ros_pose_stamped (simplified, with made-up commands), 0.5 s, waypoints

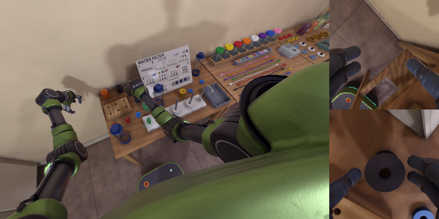R 690 -94 55, 16 -18 -97, -77 -64 0, 61, tips 0 -40 146, 12 38 146, -12 38 146. L 768 310 99, 18 16 -97, 65 -76 0, 61, tips 0 39 146, 12 -38 146, -12 -39 146. Base. Camera 95 -29 830, 45 -23 -87, -45 -89 0
right_pose: {position: {x: 0.6904, y: -0.0944, z: 0.0555}, orientation: {x: 0.899, y: -0.420, z: 0.110, w: 0.051}}
right_gripper: {position: 0.0609}
right_thumb: {thumb_x: 0.0000, thumb_y: -0.0396, thumb_z: 0.1457}
right_index: {index_x: 0.0115, index_y: 0.0383, index_z: 0.1463}
right_middle: {middle_x: -0.0115, middle_y: 0.0385, middle_z: 0.1464}
left_pose: {position: {x: 0.7682, y: 0.3099, z: 0.0990}, orientation: {x: -0.931, y: -0.345, z: -0.114, w: 0.044}}
left_gripper: {position: 0.0608}
left_thumb: {thumb_x: 0.0000, thumb_y: 0.0394, thumb_z: 0.1457}
left_index: {index_x: 0.0115, index_y: -0.0384, index_z: 0.1465}
left_middle: {middle_x: -0.0115, middle_y: -0.0386, middle_z: 0.1464}
base: {forward: 0.0000, left: 0.0000, turn_left: 0.000}

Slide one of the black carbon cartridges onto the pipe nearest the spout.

right_pose: {position: {x: 0.6903, y: -0.0935, z: 0.0533}, orientation: {x: 0.899, y: -0.420, z: 0.110, w: 0.051}}
right_gripper: {position: 0.0473}
right_thumb: {thumb_x: 0.0000, thumb_y: -0.0316, thumb_z: 0.1458}
right_index: {index_x: 0.0115, index_y: 0.0305, index_z: 0.1464}
right_middle: {middle_x: -0.0115, middle_y: 0.0307, middle_z: 0.1465}
left_pose: {position: {x: 0.7682, y: 0.3100, z: 0.0989}, orientation: {x: -0.931, y: -0.345, z: -0.114, w: 0.044}}
left_gripper: {position: 0.0611}
left_thumb: {thumb_x: 0.0000, thumb_y: 0.0396, thumb_z: 0.1458}
left_index: {index_x: 0.0115, index_y: -0.0388, index_z: 0.1467}
left_middle: {middle_x: -0.0115, middle_y: -0.0390, middle_z: 0.1466}
base: {forward: 0.0000, left: 0.0002, turn_left: 0.000}
